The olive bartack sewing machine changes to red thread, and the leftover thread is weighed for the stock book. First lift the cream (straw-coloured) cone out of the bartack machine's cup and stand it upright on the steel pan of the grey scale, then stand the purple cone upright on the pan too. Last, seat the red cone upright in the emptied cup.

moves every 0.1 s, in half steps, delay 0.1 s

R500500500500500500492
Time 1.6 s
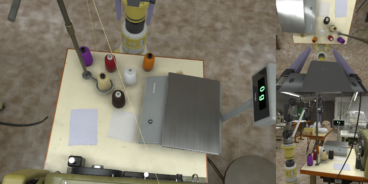C570 R504653363500600500401500513080e509599436

R496506499
R492516497498502500500
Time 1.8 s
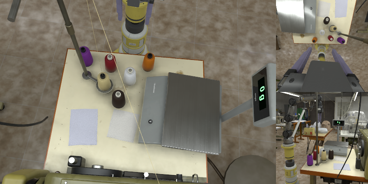C570 R504653363500600500401500513072e509599436

R483536492494506501500
R473558488492510501500
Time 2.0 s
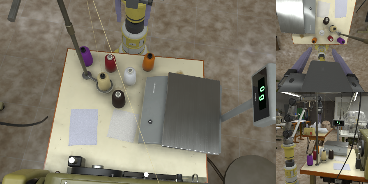C570 R503656363500600499401500514072e508599436

R464576485490512503500
R456588482488514502500
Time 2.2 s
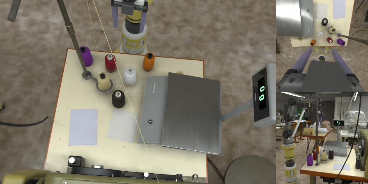C570 R500663361499600495402500519072e508599437

R454594482487516504500
R454594482487516504500
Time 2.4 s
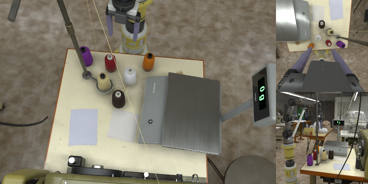C570 R495673359498600491403500524072e507600436

R454592482487516504500
R456594482487514504500
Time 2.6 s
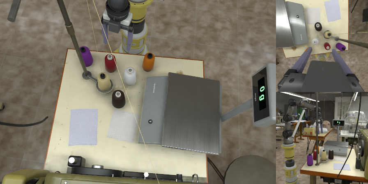C570 R490684357496599487405500530072e506601435

R458592482487514504500
R460590480489512505500
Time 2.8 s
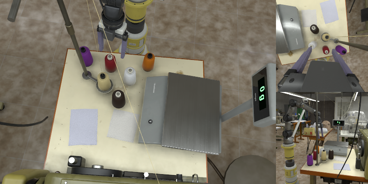C570 R485694355494598482406500535072e504602432

R466580481491510505500
R474570484494508503500
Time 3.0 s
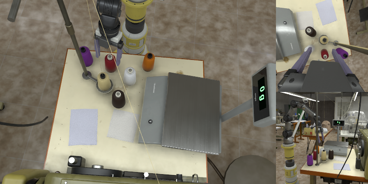C570 R481704353491597479408500539072e502605428

R482558487496504501500
R489548490498502502500
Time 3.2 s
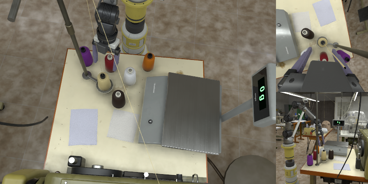C570 R478711351490597478409500542072e500607424

R493534493498502502500
R497520494
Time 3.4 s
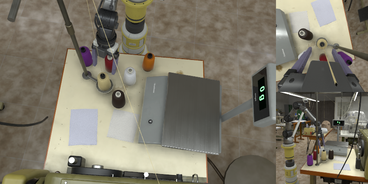C570 R477716350489597477409500542072e499609420

R499510496
hold
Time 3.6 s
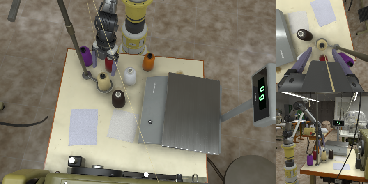C570 R477718350489597476409500543072e499610419

R500500500
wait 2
R500506500
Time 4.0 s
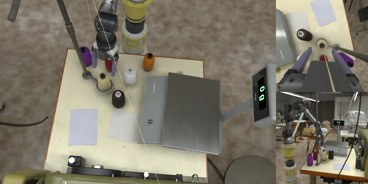C570 R477718350489597476409500542072e499611419

R499516496
R495532491
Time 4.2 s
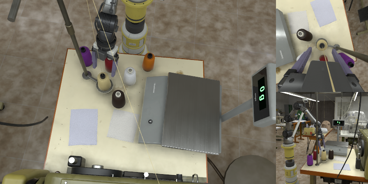C570 R477719350489597476409500542072e499611418

R494550485
R494560483
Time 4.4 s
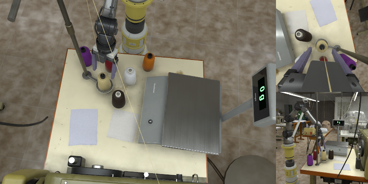C570 R476723348489597477409500542072e498612416

R494560485
R493550489
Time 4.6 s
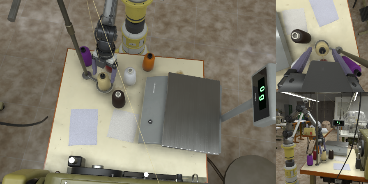C570 R476730347489597477409500543072e497616411

R495540489
R497530494
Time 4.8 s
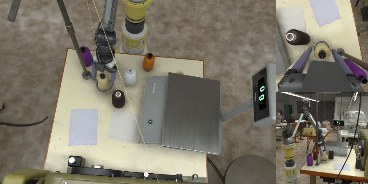C570 R475735345489597477409500542072e495619407

R499518496
R499508496
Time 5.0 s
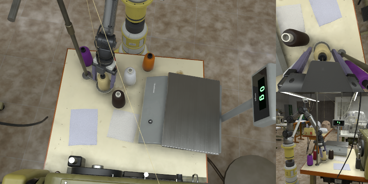C570 R475738345489597477409500542072e495622405

hold
hold
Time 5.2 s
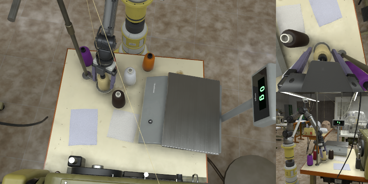C570 R475739344489597476409500542072e494622404

R500500502500500500460
R500500502500500500460
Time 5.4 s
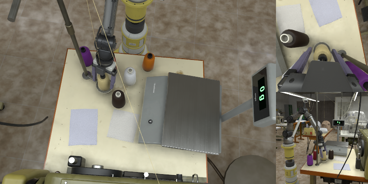C570 R475739344489597476409500542070e494622404

R500500500500500500460
R500500500500500500460
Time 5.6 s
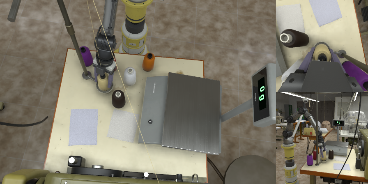C570 R475739344489597476409500542049e494622404

R500498500500500500490
R500488500500500500490
R500476500500500500490
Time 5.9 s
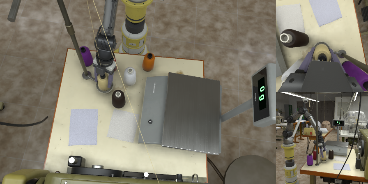C570 R475739345489597476409500542049e494622405

R500462498
R500454498
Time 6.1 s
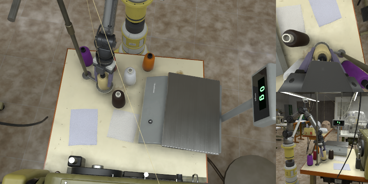C570 R475736345489597476409500542049e495621406

R500462500
R500476500
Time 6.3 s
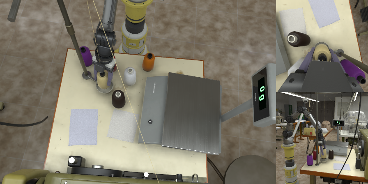C570 R475731344489597476409500542049e495618408

R500488500
hold
